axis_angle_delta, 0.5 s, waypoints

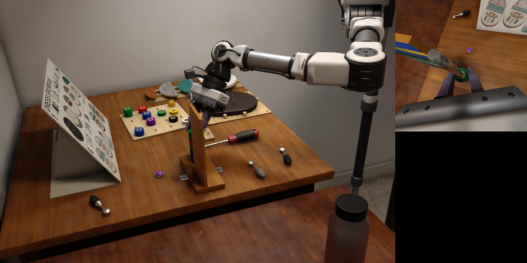R 765 248 121, 45 41 -79, 67 -74 0, 31. Base. Camera 720 1258 659, 3 -88 -48, -100 0 -7

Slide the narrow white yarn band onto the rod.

position: -1.4 -1.5 -0.5; gripper: 4.6
base: 0.0 0.0 0.0
